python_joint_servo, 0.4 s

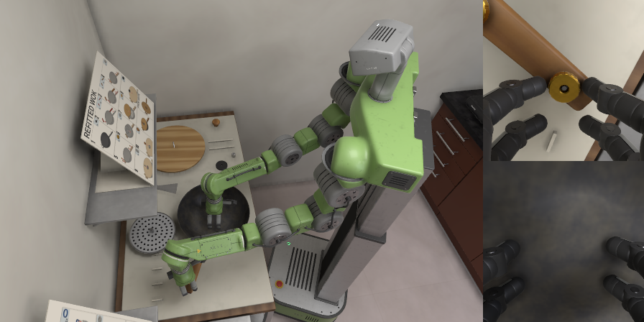R joints -40 24 39 23 32 -102 -35, 491 150 30, 1 1 -100, -28 96 1, 70, tips 18 -43 146, 18 43 147, -18 43 146, -18 -43 146. L joints 34 3 70 22 40 -118 -40, 487 467 103, 0 0 -100, -69 72 0, 29, tips 19 23 147, 18 -22 147, -18 -22 147, -18 22 146. Torso joints 776. Base. Camera 200 825 1327, 16 -61 -78, -96 -29 2
right.servo_j([-0.698, 0.411, 0.674, 0.409, 0.558, -1.784, -0.603])
right.gripper.move(0.070)
right.move_thumb(0.018, -0.043, 0.146)
right.move_index(0.018, 0.043, 0.147)
right.move_middle(-0.018, 0.043, 0.146)
right.move_ring(-0.018, -0.043, 0.146)
left.servo_j([0.585, 0.056, 1.223, 0.393, 0.695, -2.059, -0.695])
left.gripper.move(0.029)
left.move_thumb(0.019, 0.023, 0.147)
left.move_index(0.018, -0.022, 0.147)
left.move_middle(-0.018, -0.022, 0.147)
left.move_ring(-0.018, 0.022, 0.146)
torso.move(0.776)
base.move(0.000, 0.000, 0.000)

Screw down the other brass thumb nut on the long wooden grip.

right.servo_j([-0.695, 0.422, 0.639, 0.400, 0.547, -1.757, -0.617])
right.gripper.move(0.077)
right.move_thumb(0.018, -0.043, 0.147)
right.move_index(0.018, 0.050, 0.147)
right.move_middle(-0.018, 0.044, 0.146)
right.move_ring(-0.018, -0.052, 0.148)
left.servo_j([0.610, 0.015, 1.355, 0.251, 0.658, -1.991, 0.168])
left.move_thumb(0.019, 0.022, 0.147)
left.move_ring(-0.018, 0.022, 0.147)
torso.move(0.775)
